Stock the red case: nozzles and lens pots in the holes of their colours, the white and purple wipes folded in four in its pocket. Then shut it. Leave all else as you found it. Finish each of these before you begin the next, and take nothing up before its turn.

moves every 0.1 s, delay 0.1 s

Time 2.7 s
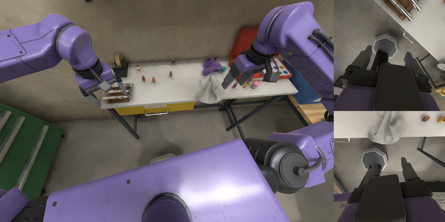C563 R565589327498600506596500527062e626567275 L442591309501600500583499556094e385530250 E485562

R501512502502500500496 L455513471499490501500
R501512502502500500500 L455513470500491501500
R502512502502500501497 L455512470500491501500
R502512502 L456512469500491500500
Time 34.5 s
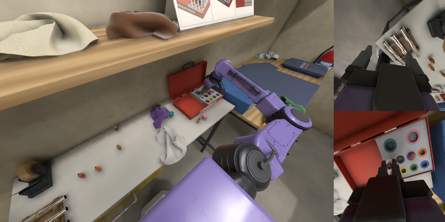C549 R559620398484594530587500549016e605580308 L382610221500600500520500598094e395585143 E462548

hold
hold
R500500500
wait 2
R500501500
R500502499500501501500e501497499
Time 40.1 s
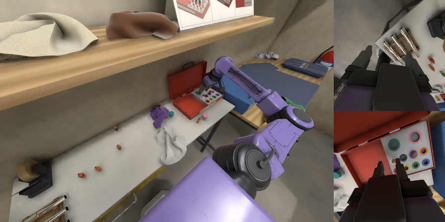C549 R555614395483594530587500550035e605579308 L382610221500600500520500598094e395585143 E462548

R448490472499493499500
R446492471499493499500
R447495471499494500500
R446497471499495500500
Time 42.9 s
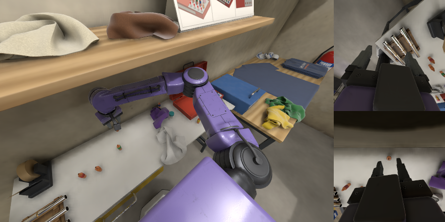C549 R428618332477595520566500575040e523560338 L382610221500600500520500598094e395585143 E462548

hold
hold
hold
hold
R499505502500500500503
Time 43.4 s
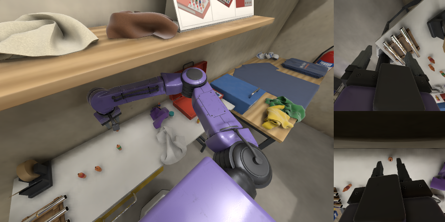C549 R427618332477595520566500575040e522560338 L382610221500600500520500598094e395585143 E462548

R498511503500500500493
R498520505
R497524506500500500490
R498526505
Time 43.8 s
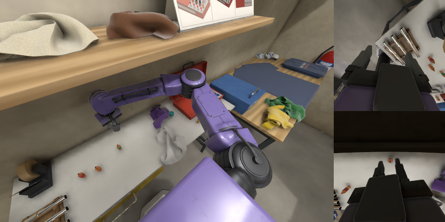C549 R426622332477595520566500575033e521562338 L382610221500600500520500598094e395585143 E462548

R499524503e497513501
R500519500e498512501
R500514500e500509501
Re501506501
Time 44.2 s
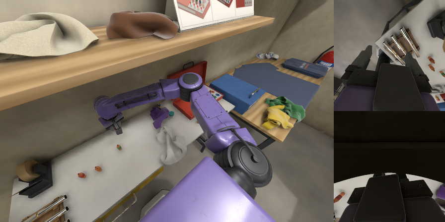C549 R426631334477595520566500575032e520566338 L382610221500600500520500598094e395585143 E462548

R500503500500500500503
hold
R500500500500500500495
hold
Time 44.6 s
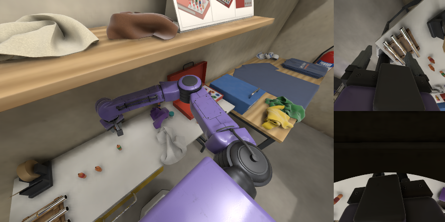C549 R426633334477595520566500575035e520568338 L382610221500600500520500598094e395585143 E462548

R500500500500500500470
hold
hold
hold
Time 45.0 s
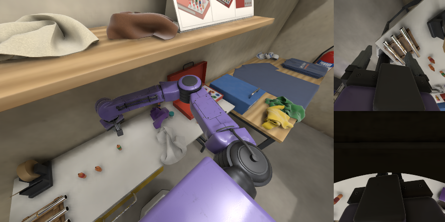C549 R426633334477595520566500575016e520568338 L382610221500600500520500598094e395585143 E462548

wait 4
R502487498
R504474496
R509456495
R516449497e518476501
R530455506500501500500e532481504
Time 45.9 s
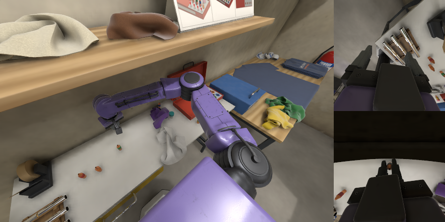C549 R427625333477595520566500575016e522563338 L382610221500600500520500598094e395585143 E462548

R544469516500502500500e546490507
R555485525500503500500e555497507
R559493529500504499500e559503505
R560498530500504499500
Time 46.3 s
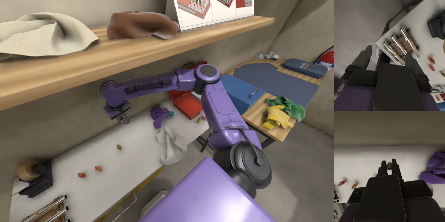C549 R440612337476595521567501574016e536558340 L382610221500600500520500598094e395585143 E462548

R559498530500504499500
R559499529499504499500
R559498529499504499500e557511489
R560499530500504499500e554516486
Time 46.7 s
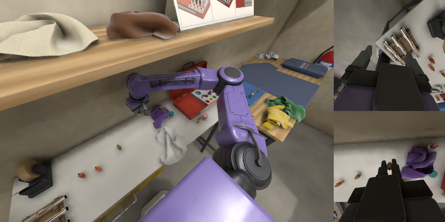C549 R461611347477595522571501571016e557560340 L382610221500600500520500598094e395585143 E462548

R560499530500503499500
R560499530500503499500
R560499530500504499500
R559500530500504499500
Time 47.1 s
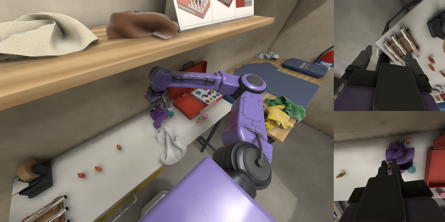C549 R481610358478595523574501568016e576565334 L382610221500600500520500598094e395585143 E462548

R559500531500504499500
R559501531500505499500
R559501531500505499500
R559501531500505500500
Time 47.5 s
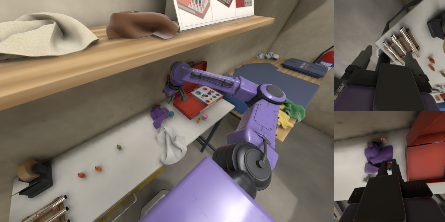C549 R502610369480595524577500564016e590570325 L382610221500600500520500598094e395585143 E462548

R559501531500505500500
R559501531500505500500
R558501531500505499500
R558501531500505499500
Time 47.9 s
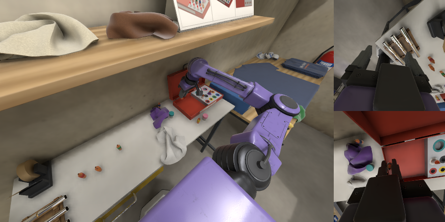C549 R523611380481595525580501559016e599575317 L382610221500600500520500598094e395585143 E462548

R558501530500505499500
R558501530501505500500
R558501530501505500500
R557501531501505500500
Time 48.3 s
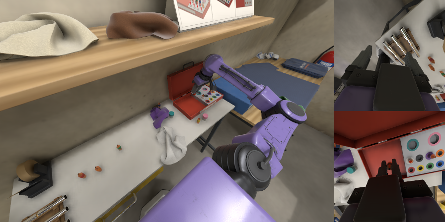C549 R544611391483595525584501555016e603577312 L382610221500600500520500598094e395585143 E462548

R555504530500505499500
R543516524500505499500
R529529516
R515533508
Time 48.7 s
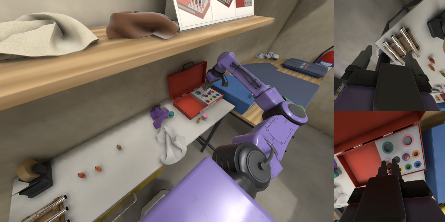C549 R563613402484595526587501550016e603578312 L382610221500600500520500598094e395585143 E462548

R506528503
R500516500
hold
hold
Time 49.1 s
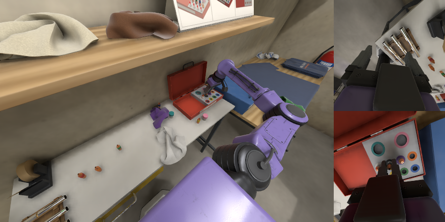C549 R567623404485595527588500548016e603579311 L382610221500600500520500598094e395585143 E462548

R500500500
hold
hold
hold
hold
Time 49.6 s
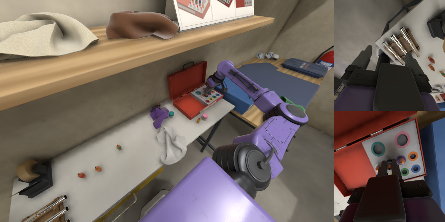C549 R566624404485595527588500548016e603579311 L382610221500600500520500598094e395585143 E462548

R500500499
R500501498
R500502498
R500502499
R501502500
R501503500
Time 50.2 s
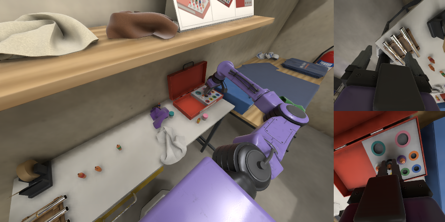C549 R566624404485595527587500548016e604579310 L382610221500600500520500598094e395585143 E462548

R500504500
R500504500
R500505500
R500505500
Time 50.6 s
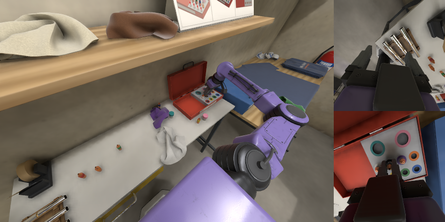C549 R567625404485595527587500548016e604579310 L382610221500600500520500598094e395585143 E462548

R500506500
R500505500
R500505500
R500505500
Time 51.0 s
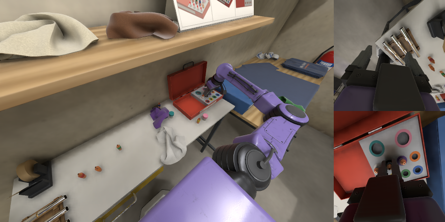C549 R567628404485595527587500548016e604579310 L382610221500600500520500598094e395585143 E462548

hold
hold
hold
R500500500
R500500500500500500515
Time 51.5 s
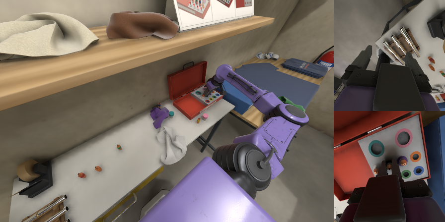C549 R567629404485595527587500548016e604579310 L382610221500600500520500598094e395585143 E462548

R500500500500500500508
hold
hold
R500498500
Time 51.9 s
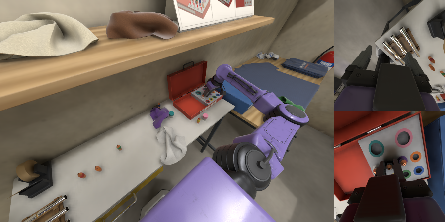C549 R567629404485595527587500548024e604579310 L382610221500600500520500598094e395585143 E462548

R499495500
R499491500
R500484500
R500477500
